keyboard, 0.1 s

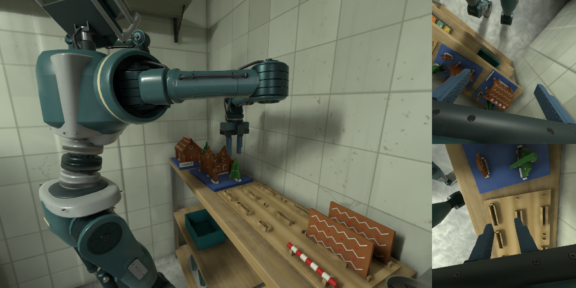R 74 201 763, 0 100 1, 88 0 48, 36. L -332 -62 942, 0 100 0, -79 0 62, 110. Base. Camera 385, 0 22 98, 100 0 0

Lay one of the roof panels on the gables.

R> d15 s19
